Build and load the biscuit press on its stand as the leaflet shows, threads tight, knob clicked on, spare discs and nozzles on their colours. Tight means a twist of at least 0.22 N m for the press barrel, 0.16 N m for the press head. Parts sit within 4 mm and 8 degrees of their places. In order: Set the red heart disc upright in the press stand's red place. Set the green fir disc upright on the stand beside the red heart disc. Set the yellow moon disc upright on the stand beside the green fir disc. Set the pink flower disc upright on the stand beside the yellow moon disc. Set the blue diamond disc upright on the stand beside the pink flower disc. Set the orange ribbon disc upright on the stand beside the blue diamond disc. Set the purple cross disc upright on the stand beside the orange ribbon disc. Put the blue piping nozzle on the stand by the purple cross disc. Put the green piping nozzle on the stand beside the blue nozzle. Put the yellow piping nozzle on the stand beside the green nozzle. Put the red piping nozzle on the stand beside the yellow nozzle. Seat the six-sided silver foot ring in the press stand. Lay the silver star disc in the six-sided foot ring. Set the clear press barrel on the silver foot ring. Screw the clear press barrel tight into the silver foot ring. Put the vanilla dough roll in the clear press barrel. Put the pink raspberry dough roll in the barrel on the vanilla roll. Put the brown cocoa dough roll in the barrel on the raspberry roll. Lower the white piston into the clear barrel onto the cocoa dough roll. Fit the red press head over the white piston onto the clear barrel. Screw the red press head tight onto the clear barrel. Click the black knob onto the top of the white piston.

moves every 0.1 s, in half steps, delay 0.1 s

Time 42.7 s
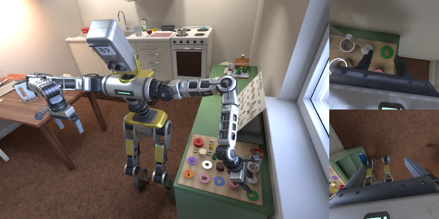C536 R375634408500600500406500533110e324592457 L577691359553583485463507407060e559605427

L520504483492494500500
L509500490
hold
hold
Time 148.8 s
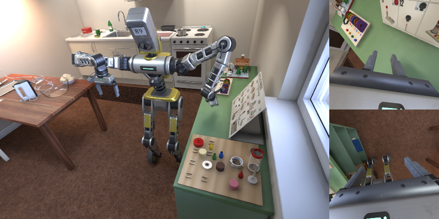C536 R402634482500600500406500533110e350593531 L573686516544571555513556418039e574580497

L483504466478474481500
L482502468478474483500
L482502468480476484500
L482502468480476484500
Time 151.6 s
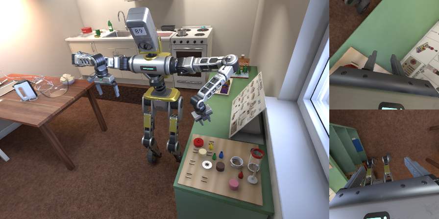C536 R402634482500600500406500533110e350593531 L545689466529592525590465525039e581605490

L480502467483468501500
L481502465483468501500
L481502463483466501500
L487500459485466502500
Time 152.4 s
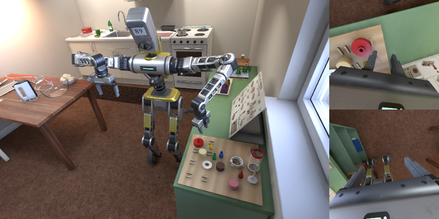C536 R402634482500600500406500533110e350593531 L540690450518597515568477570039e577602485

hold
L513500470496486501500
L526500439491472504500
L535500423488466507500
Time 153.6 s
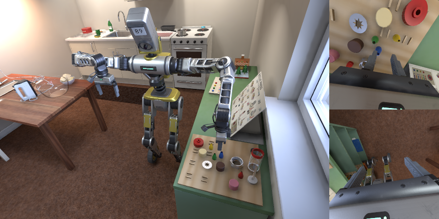C536 R402634482500600500406500533110e350593531 L556689415501600503523497597039e570603477

L508500486496494501500e492496491
hold
hold
L500500500
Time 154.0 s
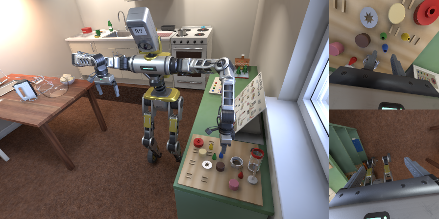C536 R402634482500600500406500533110e350592531 L558689411500600500516500599039e568603475

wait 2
L500500500501496502500
L498502501501490504500
L498504501500482508500
L498504501499474512500
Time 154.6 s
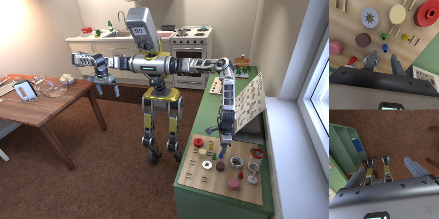C536 R402634482500600500406500533110e350593531 L558690411498600500513500599039e568603475

L498506501499470516500
L496506501499468516500
L495506503499466516500e509500511
L496506501497468516500
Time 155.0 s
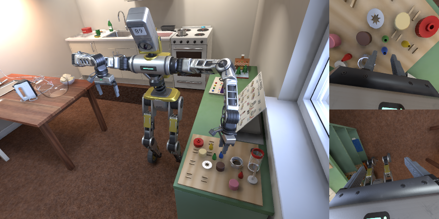C536 R402634482500600500406500533110e350593531 L557691411489599498495501600039e571605477

L496508501498470514500
L498514501498474514500
L498524499499482510500
L500534500500490506500
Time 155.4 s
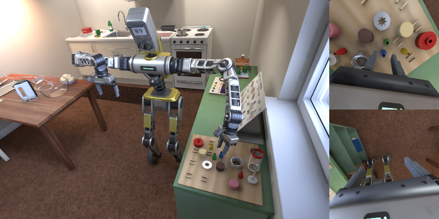C536 R402634482500600500406500533110e350593531 L556693411478597492469501595039e573606479

L498540499e486504485
L500540500e481502480
L500532500e484504483
L500524500e489508486
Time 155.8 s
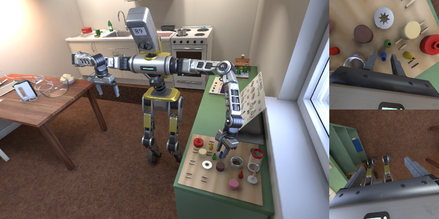C536 R402634482500600500406500533110e350593531 L556701411476597491465499594039e571608476

L500514500e493502494
L500506500
hold
hold
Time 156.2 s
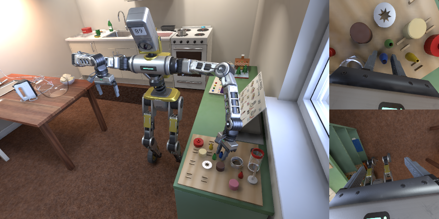C536 R402634482500600500406500533110e350592531 L556704411476597491465499594039e569609474

L500500500500500500497
hold
L502500501500500500497
hold
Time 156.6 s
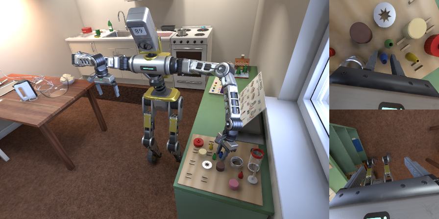C536 R402634482500600500406500533110e350592531 L556704411476597491465500594036e569609474

L500500500500500500497
hold
L500500500500500500497
hold
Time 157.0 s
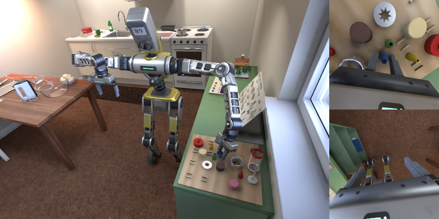C536 R402634482500600500406500533110e350592531 L556704411476597491465500594030e569609474

L500500500500500500497
hold
L500500500500500500497
hold
hold
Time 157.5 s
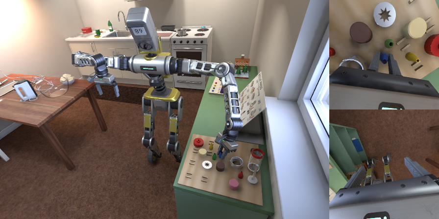C536 R402634482500600500406500533110e350592531 L556704411476597491465500594023e569609474

hold
L500500500500500500497
Le492492493
hold
L498498499e488486492
L499490502e491482495
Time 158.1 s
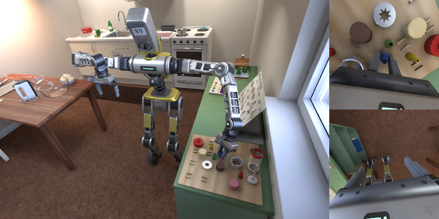C536 R402634482500600500406500533110e350593531 L556704411476597491465499594023e568608474

L500480506500502500500
L502472523500508500500
L505470547500518500500
L506472573500528500500
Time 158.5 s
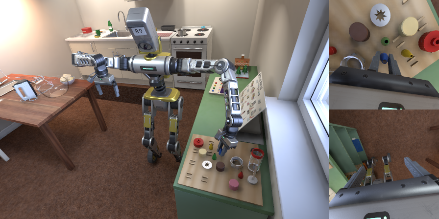C536 R402634482500600500406500533110e350593531 L556700415475597492469500595023e569603475

L505480589500534500500
L502486594502536501500
L504488595502538499500
L507486598502538499500
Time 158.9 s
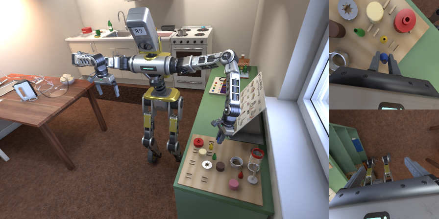C536 R402634482500600500406500533110e350593531 L557696431474597497490500599023e577597488

L508488600502538501500
L513492600500538500500
L515496600500538500500
L515498600502538501500
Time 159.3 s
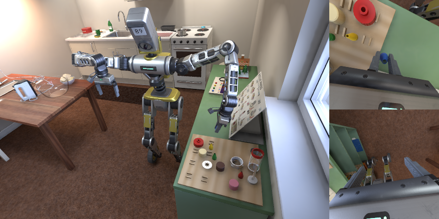C536 R402634482500600500406500533110e350593531 L559693455475597505522500598023e579588499

L516498603502538501500
L517498601502536499500
L515498598501536498500
L515498600500538500500
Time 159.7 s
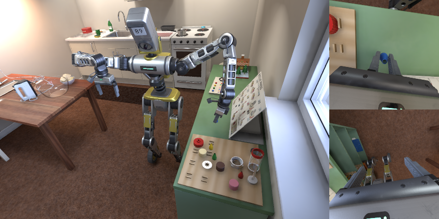C536 R402634482500600500406500533110e350593531 L563693476478597513547500588023e578580508

L517498601502538501500
L517498601502538501500
L515500598500538500500
L515500598500538500500
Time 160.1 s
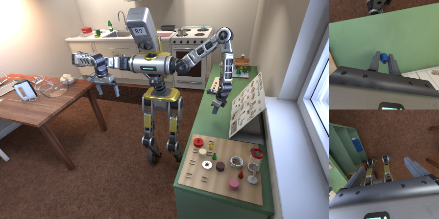C536 R402634482500600500406500533110e350593531 L566693495481597518568500574023e576574516

L517498601502538499500
L516498603502538499500
L517498601502538501500
L515498598500536500500
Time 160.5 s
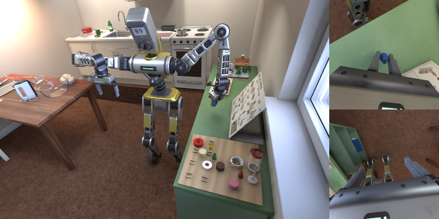C536 R402634482500600500406500533110e350593531 L569692520488597523588499548023e573569521

L516498596500536500500e494490515
L517498599500538500500e496494507
L516500590502534501500e501502490
L512498566502524499500e503506476
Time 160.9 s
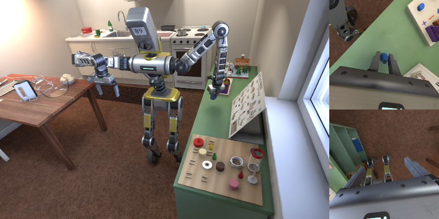C536 R402634482500600500406500533110e350592531 L573692541494597525597500523023e572567524

L509498542501516498500e505510462
L505498535500514500500e508524423
L505500535502512501500e513544400
L510500538502514499500e515546427
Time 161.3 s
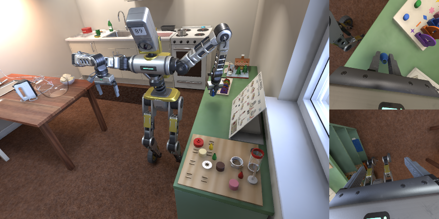C536 R402634482500600500406500533110e350593531 L574692550497597526599500511023e573570515

L512500560500522500500e525552464
L515500586498532499500e538568484
L518498597500536500500e547596482
L517498592500536500500e547620482
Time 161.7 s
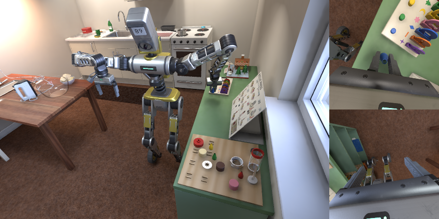C536 R402634482500600500406500533110e350593531 L577692566503597526600500491023e579582504

L514498581500532500500e540624493
L512500566501526498500e529610508
L508500544501518498500e517572513
L504500522e507538510
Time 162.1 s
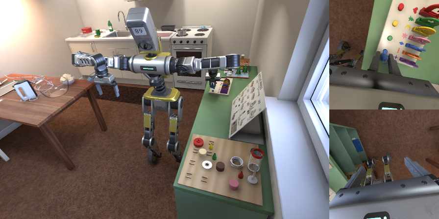C536 R402634482500600500406500533110e350592531 L580691582508596525595500470023e587607503

L502500507500502500500e502518501
hold
hold
hold
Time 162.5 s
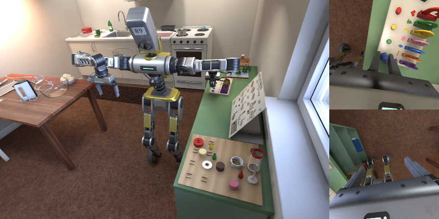C536 R402634482500600500406500533110e350592531 L580692583509596525595500467023e588613504

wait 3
L502506499
L505514497500502500500
L505524497
L505528497
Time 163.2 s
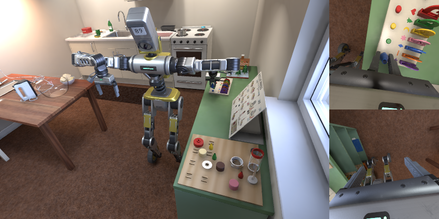C536 R402634482500600500406500533110e350592531 L581694583509596525594500467023e588613504

L505528497
L502524499
L500520500
L500518500
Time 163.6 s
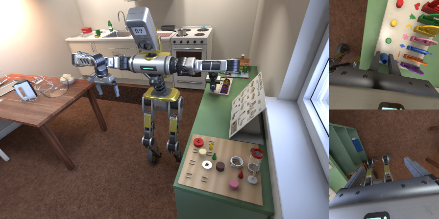C536 R402634482500600500406500533110e350592531 L582699583509596525594500467023e588615505

L500514500
L500508500
hold
hold
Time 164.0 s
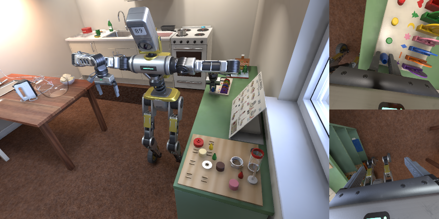C536 R402634482500600500406500533110e350592531 L582702583509596525594500467023e589617505

L500500500498500499511
hold
L500500500500500500500
hold
hold
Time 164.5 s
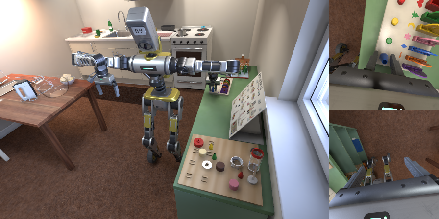C536 R402634482500600500406500533110e350592531 L582702583509597524594499467034e589617506

L500494500
L500484500
L500466500
L501450496500500500504
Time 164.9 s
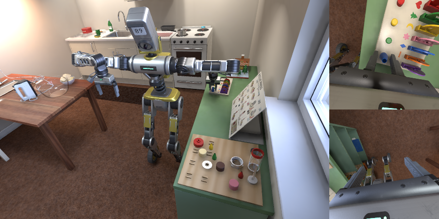C536 R402634482500600500406500533110e350592531 L582699583509597524594499467034e589616505

L503448482498494501500e489466474
L506456464495488503500e483456466
L511474441491482502500e477440466
L513492420489478503500e470430466
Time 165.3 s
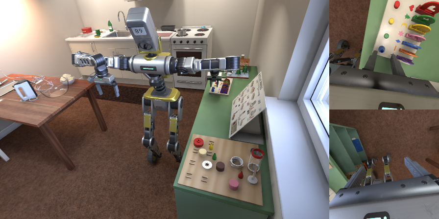C536 R402634482500600500406500533110e350592531 L583689577507597522596499472038e586609500

L513502412487476502500e467436463
L514504415489476503500e467446470
L511504434491480504500
L508502459493488502500
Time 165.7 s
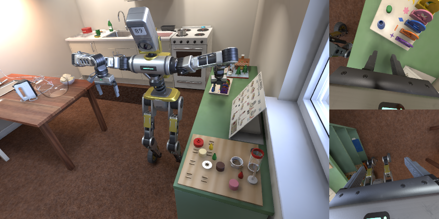C536 R402634482500600500406500533110e350592531 L586689559502599515599499489038e579595493

L504502480496494501500
hold
hold
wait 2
B504500500
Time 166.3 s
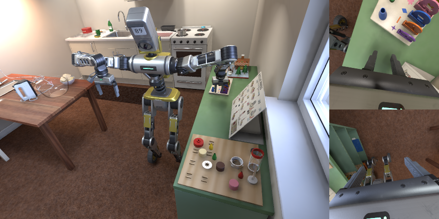C536 R402634482500600500406500533110e350592531 L586690555501599512600500494038e577592491

B511500500
B520500500
B529500500
B537500500
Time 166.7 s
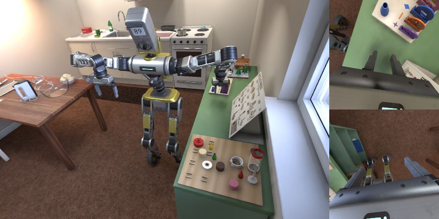C536 R400634478500600500406500533110e349592527 L585690552501599512600500494038e576592487

B544500500
B550500500
B556500500
B561500500
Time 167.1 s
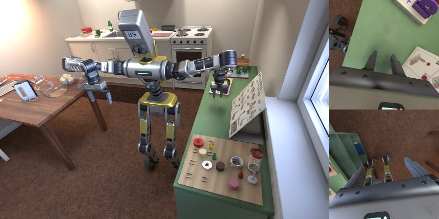C536 R394634461500600500406500533110e343592510 L579690534501599512600500494038e570592470

B564500500
B567500500
B570500500
B571500500
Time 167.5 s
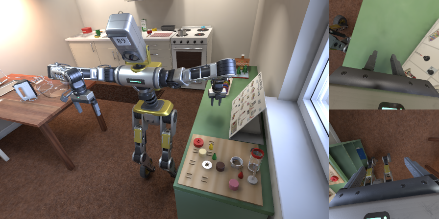C536 R385634435500600500406500533110e334592484 L570690508501599512600500493038e561592444

B571500500
B570500500
B568500500
B565500500
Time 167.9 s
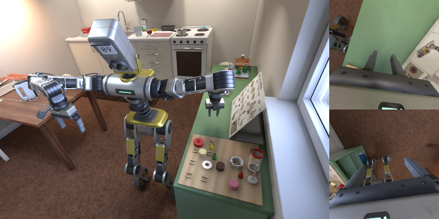C536 R375634406500600500406500533110e324592455 L559690479501599512600500493038e551592415

B561500500
B556500500
B550500500
B543500500
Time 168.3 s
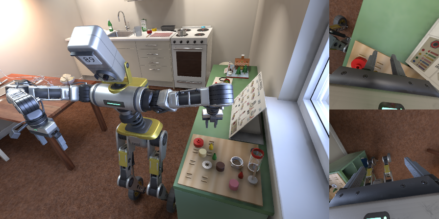C536 R366634380500600500406500533110e315592430 L551690454501599512600500493038e542592390

B536500500
B529500500
B522500500
B513500500
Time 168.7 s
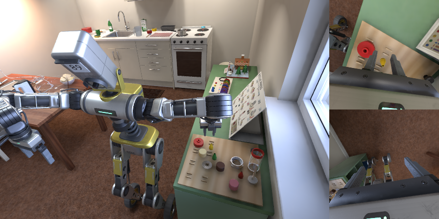C536 R361634366500600500406500533110e309592414 L546690440501599512600500493038e537592374

hold
hold
hold
hold
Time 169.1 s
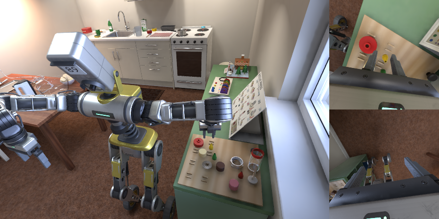C536 R360634362500600500406500533110e308592411 L544690435501599512600500493038e535592371

hold
hold
L501500498
L502500486498496499500
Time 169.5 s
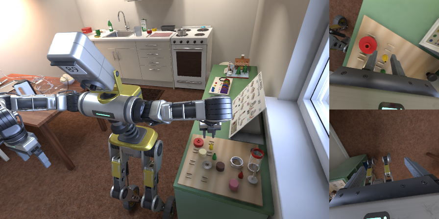C536 R360634362500600500406500533110e308592411 L544690435501599512600500494038e535592371

L506500471496492499500
L511500449494486500500
L517500428490480499500
L518500418488476499500
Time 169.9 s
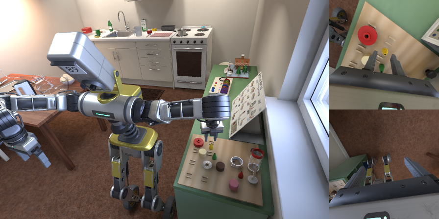C536 R360634362500600500406500533110e308592411 L545690429500600509600500499038e533589370

L518500418487476500500
L515500436491482502500
L509500455494488500500
L505500474496494499500
